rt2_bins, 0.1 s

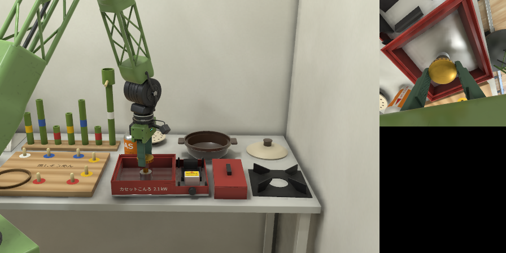R 645 25 81, 0 0 -100, -88 -48 0, 54. Base. Camera -173 -912 668, 69 63 -35, 67 -74 1

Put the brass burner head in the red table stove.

0 128 128 124 128 128 128 147 128 128 128
